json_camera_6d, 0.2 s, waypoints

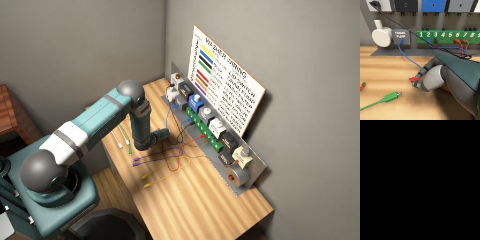R -111 63 1340, -21 -5 98, 97 -15 20, 0, tips 15 35 124, 17 56 126, 6 44 70. Base. Camera 1134, 7 -59 -80
{"arm": {"position": [-0.111, 0.063, 1.340], "rotation": [-0.139, -0.987, -0.084, 0.968, -0.153, 0.197], "gripper": 0.000, "thumb": [0.015, 0.035, 0.124], "index": [0.017, 0.056, 0.126], "middle": [0.006, 0.044, 0.070]}, "base": [0.000, 0.000, 0.000]}

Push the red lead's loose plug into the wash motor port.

{"arm": {"position": [-0.111, 0.063, 1.339], "rotation": [-0.139, -0.987, -0.084, 0.969, -0.153, 0.196], "gripper": 0.001, "thumb": [0.017, 0.052, 0.119], "index": [0.019, 0.040, 0.119], "middle": [0.006, 0.044, 0.067]}, "base": [0.000, 0.000, 0.000]}
